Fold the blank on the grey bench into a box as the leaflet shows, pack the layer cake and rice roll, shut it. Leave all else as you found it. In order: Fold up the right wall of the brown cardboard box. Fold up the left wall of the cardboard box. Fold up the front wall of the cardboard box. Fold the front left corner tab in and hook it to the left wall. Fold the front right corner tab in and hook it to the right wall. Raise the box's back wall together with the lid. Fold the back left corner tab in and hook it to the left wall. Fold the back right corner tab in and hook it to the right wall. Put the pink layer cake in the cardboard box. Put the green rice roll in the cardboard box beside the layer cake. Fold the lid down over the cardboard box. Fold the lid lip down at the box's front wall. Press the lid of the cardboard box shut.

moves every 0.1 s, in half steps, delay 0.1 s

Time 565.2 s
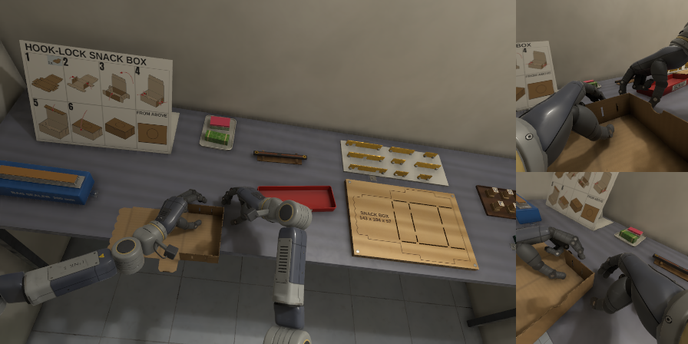C555 R512709358453588492465490593050t515514624i524579626m506579626r490540566l478539559e546693265 L489709357563569536492552415056t514491624i524421626m506420625r490459566l479461560e381685287

R488458486510500491500 L497444497500498498500t494511499
R475424475520500482500 L491444488499496494500t503492501e489470505
R461422462526500479500 L475470467494490485500t506485501e474510488
R454440456526500479500 L462500448490484478500t506486501e465556470
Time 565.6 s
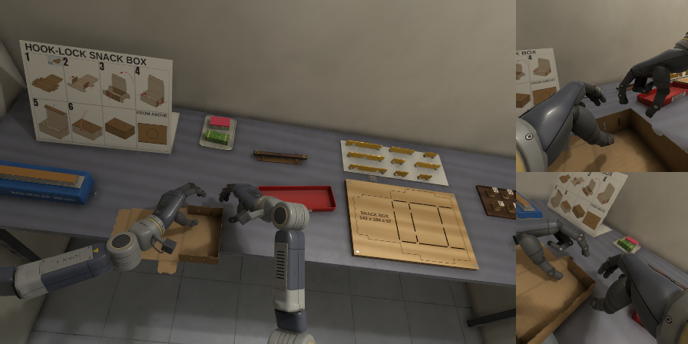C555 R508697354463593504464482592050t515514624i524579626m506579626r490540566l478539559e549693263 L487699354565566537498550414059t512494624i524421626m506420625r490459566l479461560e378681287

R447466454526500479500 L456516439487482472500t503492500e466582455
R442486453526498479500 L455518437487482472500e470584448
R444508459526498479500 L455518437489482472500e472584441
R450526467524500479500 L455520435489482472500e477582434
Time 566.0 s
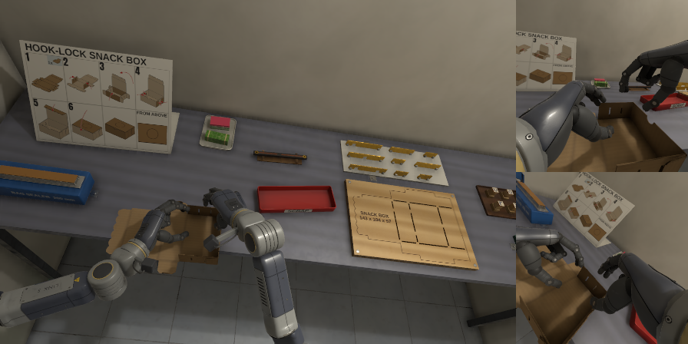C555 R497693346479595523460470587050t515514624i524579626m506579626r490540566l478539559e550699258 L477702341573555541519540410051t515486624i524421626m506420625r490459566l479461560e371699276

R464542480517500485500 L452522434489482472500e481578424
R479552489511500493500 L450522434487482472500e484574415
R490558494 L452522434487482472500e489570408
R497558497 L454522433487482472500e492564403
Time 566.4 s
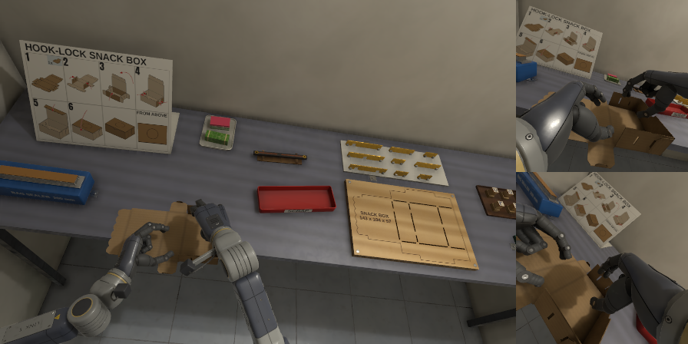C555 R491704343485594531458466584050t515514624i524579626m506579626r490540566l478539559e547708252 L467706327577544546539526412051t515486624i524421626m506420625r490459566l479461560e367715258

R502548500 L456522435489482474500e495554400
R502536500 L460524440489482474500e496542404
R500518498 L474528449490486476500
R498516499 L489536457491488482500
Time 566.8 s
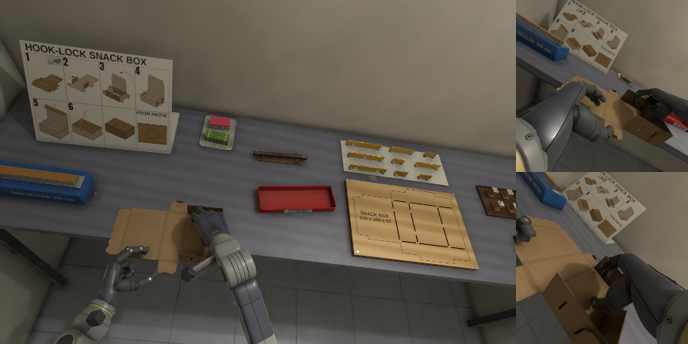C555 R492711343485594532458465584047t515517624i524579626m506579626r490540566l478539559e546712249 L458711313578531554555508417051t515486624i524421626m506420625r490459566l479461560e366724238

Rt500497501 L507544471492490485500
Rt500496501 L522546480493494489500
Rt500495501 L534544489496496493500
L539542498
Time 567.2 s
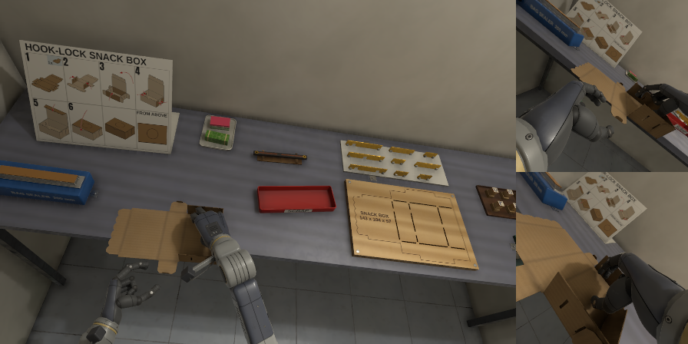C555 R492711343486594531458466584047t515517624i524579626m506579626r490540566l478539559e546711249 L462720310577528557559501419051t515486624i524421626m506420625r490459566l479461560e370728232

Rt501494501 L532532502
L519520501
L510508499
Rt500493501
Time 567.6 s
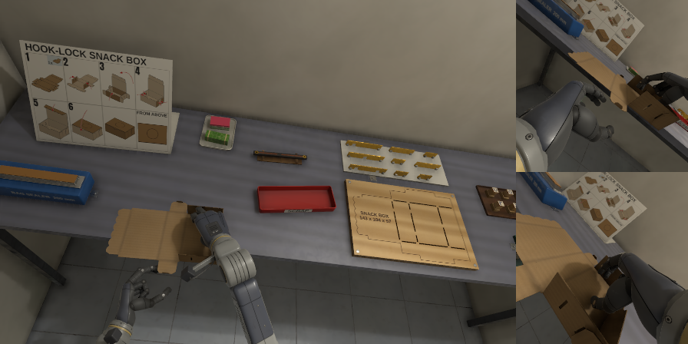C555 R492710343486594531458466584048t515516624i524579626m506579626r490540566l478539559e546711249 L468725310577527557559501419051t515486624i524421626m506420625r490459566l479461560e375731230

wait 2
Rt500492500
hold
L500500500
Rt501491501 L500500502
Rt501491501
hold
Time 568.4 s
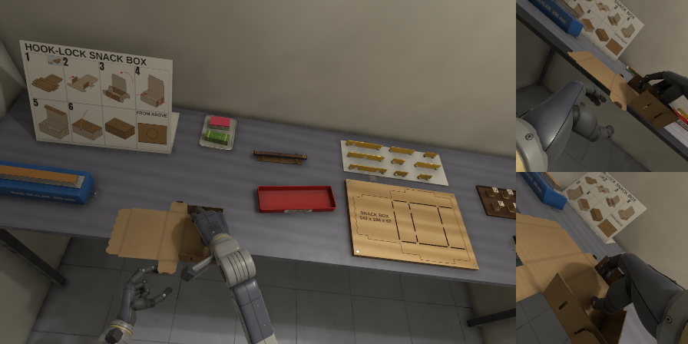C555 R492710343486594531458466584048t515516624i524579626m506579626r490540566l478539559e546711249 L468724311577528557559501419051t515486624i524421626m506420625r490459566l479461560e376731230

hold
Rt501490500 L499500513
L500500525
L501500529
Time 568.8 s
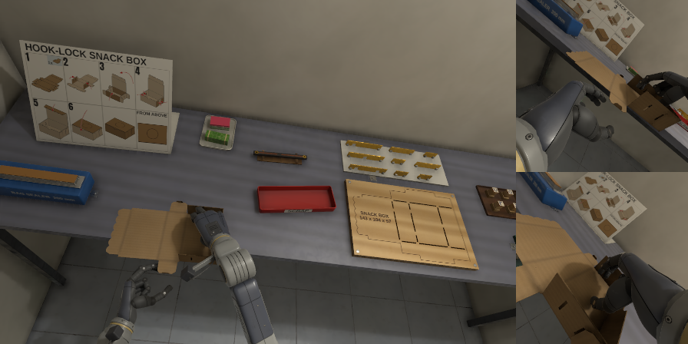C555 R492710343486594531458466584048t515516624i524579626m506579626r490540566l478539559e546711249 L468725313577528557559501419051t515486624i524421626m506420625r490459566l479461560e377732230

L499496527
Rt500490501 L494486518505508511500
Rt500489501 L490476509510516522500
L488470503511520526500
